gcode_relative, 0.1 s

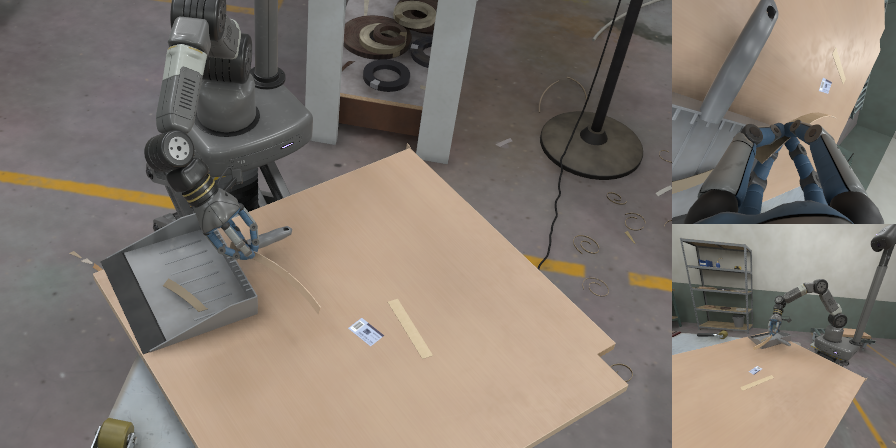R 470 -195 114, 54 35 -76, 83 -32 45, 0, tips 0 -6 123, 7 0 123, 0 6 123, -7 0 122. Camera 1468 -730 1300, -58 42 -70, 55 84 5

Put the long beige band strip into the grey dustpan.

G91 G1 X-17.1 Y-16.6 Z-0.8 A1.0 B-1.2 C3.0 S0.0
